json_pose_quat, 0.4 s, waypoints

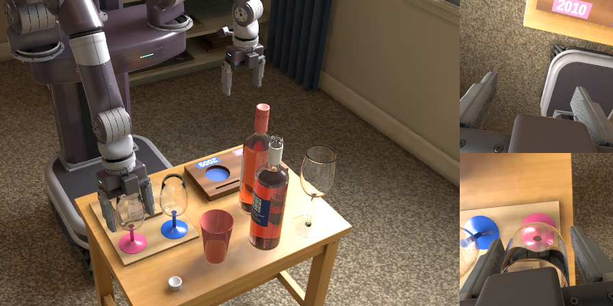R 542 -163 584, 24 1 -97, 6 -100 0, 82. L 280 301 658, 0 0 -100, 0 -100 0, 94. Base. Camera 1357 -473 1416, -66 46 -60, 54 84 5
{"right": {"position": [0.542, -0.163, 0.584], "rotation": [0.003, -0.992, -0.029, -0.121], "gripper": 0.082}, "left": {"position": [0.280, 0.301, 0.658], "rotation": [0.000, 1.000, 0.000, -0.001], "gripper": 0.094}, "base": [0.000, 0.000, 0.000]}

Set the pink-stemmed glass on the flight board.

{"right": {"position": [0.541, -0.164, 0.583], "rotation": [0.003, -0.992, -0.029, -0.126], "gripper": 0.078}, "left": {"rotation": [0.000, 1.000, 0.000, 0.000]}}
